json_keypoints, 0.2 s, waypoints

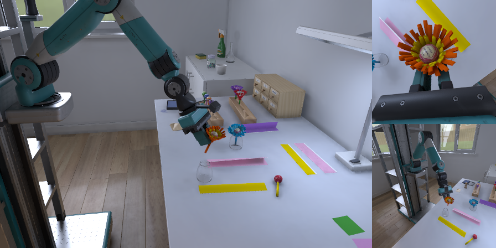R 755 -282 139, 45 -23 -86, -60 -79 -11, 15. Camera 587 -1031 543, 13 90 -42, 99 -14 0
{"arm": {"points": [701.1, -255.5, 242.2, 765.8, -268.7, 140.5, 744.9, -296.2, 136.7]}}

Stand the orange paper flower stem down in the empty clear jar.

{"arm": {"points": [691.1, -260.7, 227.5, 760.1, -284.5, 130.9, 742.0, -311.9, 130.3]}}
